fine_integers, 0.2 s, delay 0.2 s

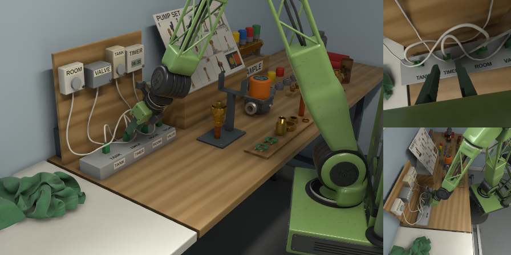R 697 24 100, 57 -21 -79, -37 -93 -1, 34. Base. Camera 212 1316 756, 20 -88 -42, -97 -24 3
69706,2361,10008,28244,-5413,9651,3403,0,0,0

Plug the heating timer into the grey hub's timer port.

71745,1453,6780,28228,-5565,9253,3399,7,8,-2
